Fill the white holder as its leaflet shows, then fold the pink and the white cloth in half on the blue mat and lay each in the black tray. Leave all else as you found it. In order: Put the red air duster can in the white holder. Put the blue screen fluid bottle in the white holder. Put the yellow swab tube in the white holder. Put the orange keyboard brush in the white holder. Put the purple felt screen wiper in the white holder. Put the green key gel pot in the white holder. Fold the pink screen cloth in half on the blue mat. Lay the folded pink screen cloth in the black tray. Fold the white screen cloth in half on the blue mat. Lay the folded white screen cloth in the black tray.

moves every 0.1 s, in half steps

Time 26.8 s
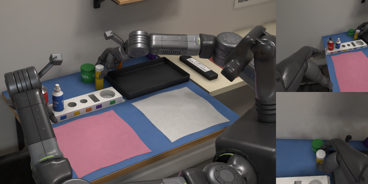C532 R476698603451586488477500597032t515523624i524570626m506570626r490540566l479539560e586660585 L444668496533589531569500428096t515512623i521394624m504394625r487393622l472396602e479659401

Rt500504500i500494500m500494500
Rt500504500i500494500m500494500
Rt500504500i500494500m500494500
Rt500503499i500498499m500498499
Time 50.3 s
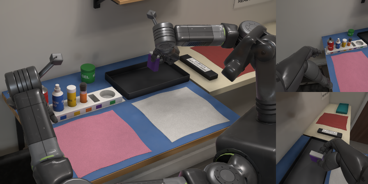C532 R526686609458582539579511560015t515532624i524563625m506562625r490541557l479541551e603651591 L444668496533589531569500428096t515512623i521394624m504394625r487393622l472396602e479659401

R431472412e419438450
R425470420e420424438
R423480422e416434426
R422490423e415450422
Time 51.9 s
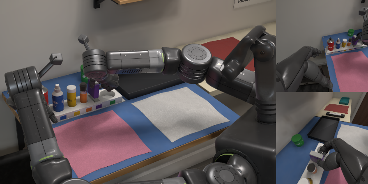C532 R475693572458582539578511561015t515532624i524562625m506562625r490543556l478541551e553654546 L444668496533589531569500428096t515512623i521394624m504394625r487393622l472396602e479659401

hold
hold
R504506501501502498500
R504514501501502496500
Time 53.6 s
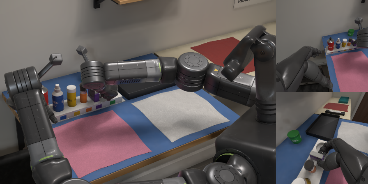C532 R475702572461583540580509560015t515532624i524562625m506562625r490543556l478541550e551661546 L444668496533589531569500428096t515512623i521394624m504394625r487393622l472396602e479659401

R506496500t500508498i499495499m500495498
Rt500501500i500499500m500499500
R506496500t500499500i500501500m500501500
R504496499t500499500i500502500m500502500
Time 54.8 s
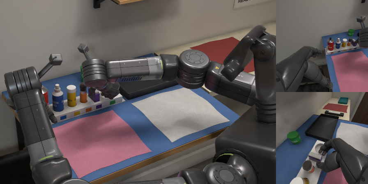C532 R477698570461583540579509560026t514526625i524568626m506567626r490541561l478539556e552659547 L444668496533589531569500428096t515512623i521394624m504394625r487393622l472396602e479659401

R526454488500498500500l500500502
R526450503502490501500r500499503
R526446524502478501500
R526442547505470503500r500501501l501500502e551460569
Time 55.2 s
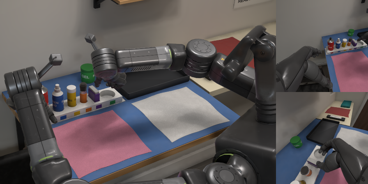C532 R481688572456582537573508568026t514526625i524568626m506567626r490539565l478539558e557654555 L444668496533589531569500428096t515512623i521394624m504394625r487393622l472396602e479659401

R524446562505466503500r500501501e558464571
R518456576507464502500e559472566
R509466589507462502500e560486564
R499482596507462502500e556498557
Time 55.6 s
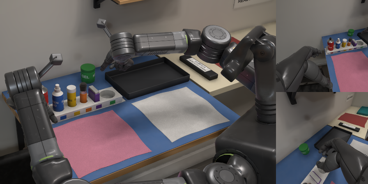C532 R483681587447580529554506584026t514526625i524568626m506567626r490540566l479539559e569648569 L444668496533589531569500428096t515512623i521394624m504394625r487393622l472396602e479659401

R492496602505462503500e550508550
R485512598507462502500
R480522591507462502500
R475534578507464502500
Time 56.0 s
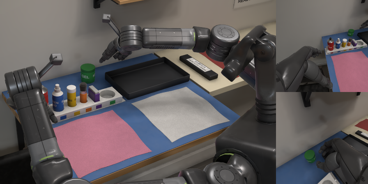C532 R479683605440578517531503595026t514526625i524568626m506567626r490540566l479539559e579651578 L444668496533589531569500428096t515512623i521394624m504394625r487393622l472396602e479659401

R470538571506466505500
R471538558506470505500
R475534543503478503500
R482524524502486501500
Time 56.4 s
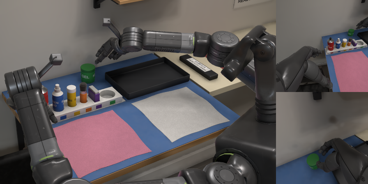C532 R474691615437577508513500599026t514526625i524568626m506567626r490540566l479539559e581657581 L444668496533589531569500428096t515512623i521394624m504394625r487393622l472396602e479659400

R490512509
hold
hold
hold
R494512500t501498500i500502500m500502500e485502490
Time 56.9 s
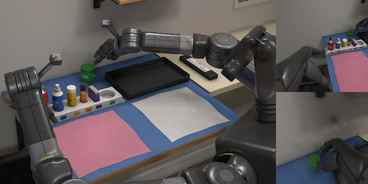C532 R473692616436577507511500599026t514526625i524568626m506567626r490540566l479539559e580659581 L444668496533589531569500428096t515512623i521394624m504394625r487393622l472396602e479659400

R484524501t501492500i500507500m500507500
R475532501t500487500i500512500m500513500
R473534501t500484500i500516500m500516500
R476532503t500487500i500512500m500512500
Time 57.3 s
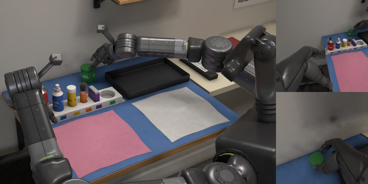C532 R468698616437577507511500599051t515514625i524580626m506580626r490540566l479539559e575662577 L444668496533589531569500428096t515512623i521394624m504394625r487393622l472396602e479659400

R482524501
R492512500
Ri500501500
R502498499
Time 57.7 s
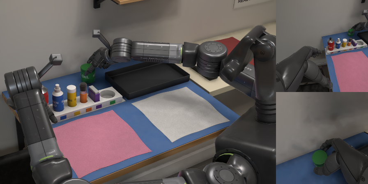C532 R465701617436577507511500599065t515506625i524586626m506586626r490540566l479539559e572664575 L444668496533589531569500428096t515512623i521394624m504394625r487393622l472396602e479659400

hold
hold
Rt500504500i500496500m500495500
R502498501
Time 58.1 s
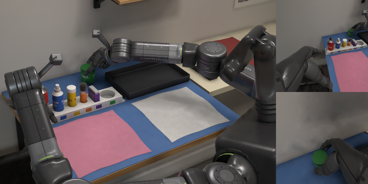C532 R465701616436577507511500599064t515507625i524586626m506585626r490540566l479539559e571664575 L444668496533589531569500428096t515512623i521394624m504394625r487393622l472396602e479659400

Ri500496500m500495500
Rt500503500i500496500m500494500
R504498499t500503500i500495500m500494500
Rt500503500i500495500m500500499
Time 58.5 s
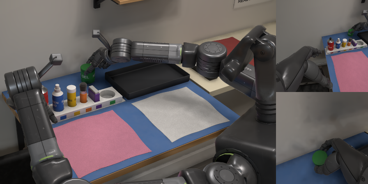C532 R465702617436577507511500599053t515511625i524580626m506579626r490540566l479539559e571664574 L444668496533589531569500428096t515512623i521394624m504394625r487393622l472396602e479659400

Rt500504500i500495500
Rt500499500i500494500
Rt500505499i500497499m500495499
R504494499t500512499i499494499m500492499r500500497l500500498
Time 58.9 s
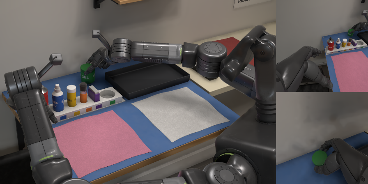C532 R465702617436577507511500599052t515511625i524577626m506579625r490540566l479539559e571664574 L444668496533589531569500428096t515512623i521394624m504394625r487393622l472396602e479659400

R504480499t501519497i499493498m500490498
R507462494i499492499r500500497l501500497
R517448479t502518498i499491499m500490499r500500497
R530442458i499490499l501500498
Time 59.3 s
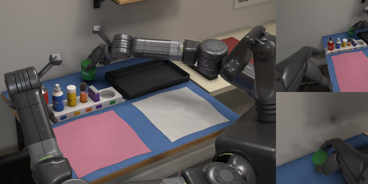C532 R466696615436577507511500599048t515514624i524577625m506577625r491540562l479539556e573662575 L444668496533589531569500428096t515512623i521394624m504394625r487393622l472396602e479659400

R542442438m500490498r500500497l500500498e538458524
R549446425e542456523
R555462416t502519497r499500497l500500498e537466521
R558478411e535478519
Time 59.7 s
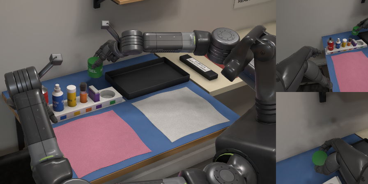C532 R474686601436577508511499599048t515513624i524576625m506576625r490540559l479539554e581654580 L444668496533589531569500428096t515512623i521394624m504394625r487393622l472396602e479659400

R558500411i499492499r500501498l500501498e527488515
R555518417e520500513
R542526436e510506507
R528528459r499501499l500501499e501512504
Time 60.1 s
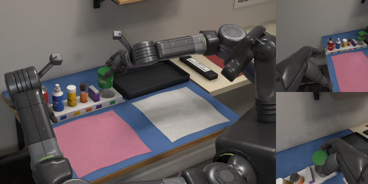C532 R484688585436576508511499599048t515513624i524576626m506576625r491541557l479540552e586652583 L444668496533589531569500428096t515512623i521394624m504394625r487393622l472396602e479659401

R513520480e498506501
hold
Rr500502499l500501499
hold
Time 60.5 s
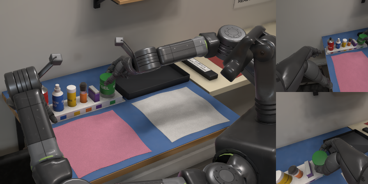C532 R485691583436577507511500599048t515513624i524576626m506576625r490543556l478542551e586653584 L444668496533589531569500428096t515512623i521394624m504394625r487393622l472396602e479659401

hold
R504508501498500501500
R505520503499500502500
R505528503
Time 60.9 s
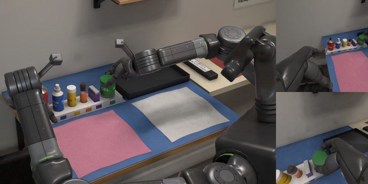C532 R486694583436576507511500599048t515513624i524576626m506576625r490543556l478542550e586654584 L444668496533589531569500428096t515512623i521394624m504394625r487393622l472396602e479659401

R504528501
R504526501
R504526501
R502516501
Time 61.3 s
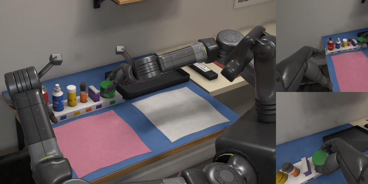C532 R486700583436576507511500599048t515513624i524576626m506576625r490543556l478542550e586658585 L444668496533589531569500428096t515512623i521394624m504394625r487393622l472396602e479659401

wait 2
R504498499
hold
Rt501509499i499495499m500495499
R504496501t501500500i500499500m500499500
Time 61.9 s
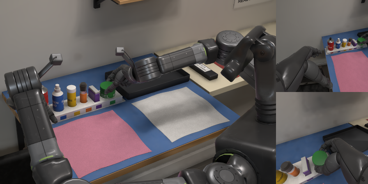C532 R486700583436576507511500599049t515512624i524576626m506577625r490543556l478542550e586658585 L444668496533589531569500428096t515512623i521394624m504394625r487393622l472396602e479659401

Rt500499500i500501500m500501500
Rt500499500i500502500m500502500
Rt500499500i500503500m500503500
Rt500498500i500503500m500503500
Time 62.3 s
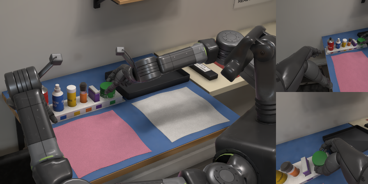C532 R486700583436576507511500599054t515510624i524579626m506580626r490543556l478542550e586658585 L444668496533589531569500428096t515512623i521394624m504394625r487393622l472396602e479659401

Rt500493500i500510500m500509500r500498504l500498503
Rt500492500i500512500m500511500r500499503l500499503
Rt500495500i500509500r500498507l501498505
Rr500499505l501499503
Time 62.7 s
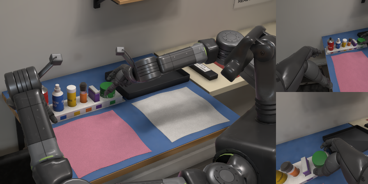C532 R486700583436576507511500599072t515503624i524590626m506590626r490541561l478540555e586658585 L444668496533589531569500428096t515512623i521394624m504394625r487393622l472396602e479659401

R508490500r500500504 L507502504499502502500
R522474498r500500502l500500502 L519514515494506508500
R533460493499498498500r500500502e523474508 L531530527490510515500
R537456483502492493500l500500502e522464504 L543544540485514521500
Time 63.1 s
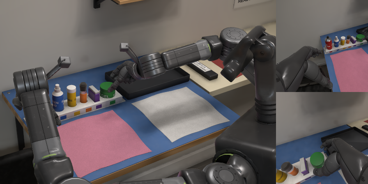C532 R490695582436577506510500599073t515503624i524591626m506591626r490541565l478540557e589656586 L447672499528593526566501425096t515512623i521394624m504394625r487393622l472396602e478659402

R536458473504486484500r500500502l500500502e519462501 L548558544482516524500
R534458459506478477500 L551572546479518527500
R531460449507474473500l501500501 L547582541479518529500
R529464442506472471500 L538584531481518528500e493508525
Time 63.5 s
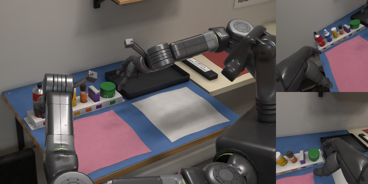C532 R497688574448586501495496600073t515503624i524591626m506591626r490541566l479539559e592648586 L456688507512599509556501417096t515512623i521394624m504394625r487393622l472396602e477661406

R526470432506470471500 L529574523482516524500
R522480419506470471500 L518560512486510517500
R517494408508470471500 L512544507493506510500
R510508405508472471500e455478465 L505524503
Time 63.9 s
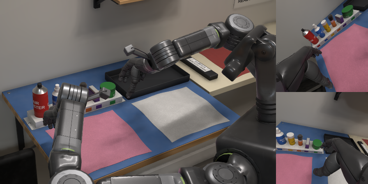C532 R501686557466594497474494596073t515503624i524591626m506591626r490541566l479540559e589642582 L458699509502600501550500414096t515512623i521394624m504394625r487393622l472396602e476662410

R508518410508472471500e454480463 L502506501499502502500
R505530422506470471500
R505536436506470471500
R502542449507472473500
